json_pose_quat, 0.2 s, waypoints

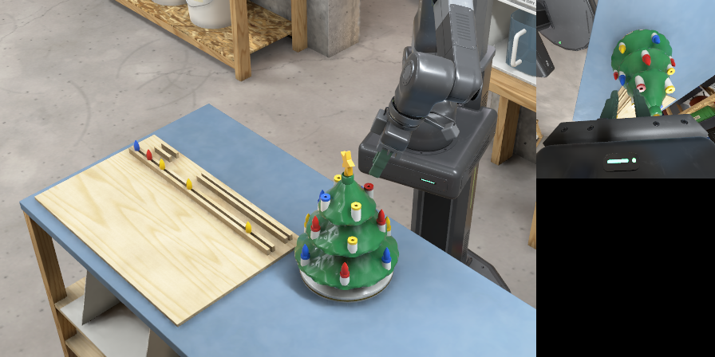R 503 66 238, 8 -34 -94, 97 23 0, 26. Base. Camera 1756 582 1298, -67 -41 -63, -49 87 -4
{"arm": {"position": [0.503, 0.066, 0.238], "rotation": [0.137, 0.612, 0.771, -0.109], "gripper": 0.026}, "base": [0.000, 0.000, 0.000]}

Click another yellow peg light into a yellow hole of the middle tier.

{"arm": {"position": [0.490, 0.017, 0.241], "rotation": [0.131, 0.635, 0.753, -0.108]}}
